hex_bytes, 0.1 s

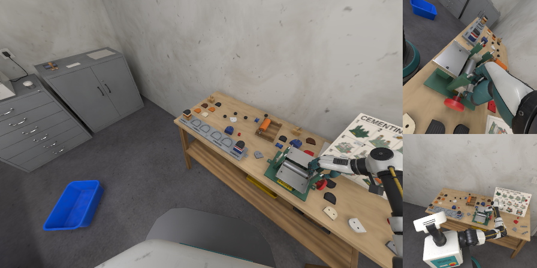R 524 595 263, -1 100 2, -76 -3 65, 17, tips 15 29 124, 21 61 125, 4 61 125, -13 56 121, -28 58 109. Base. Camera 687, -1 76 65, 100 1 0

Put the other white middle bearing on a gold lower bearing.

800800800800800800FAB7F47A18267FF8368117FE82580F7FC812809800800800800800800
